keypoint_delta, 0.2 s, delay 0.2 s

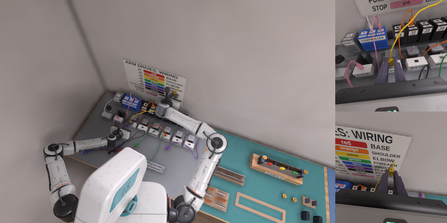R 69 930 666, 28 59 76, 93 1 -36, 17. L -234 1219 620, 30 56 77, 93 0 -36, 17. Base. Camera 1274, 2 86 51, 100 -3 0

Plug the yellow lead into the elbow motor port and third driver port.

R500501502516500493484500505 L500517501484504504516504492 B500500500
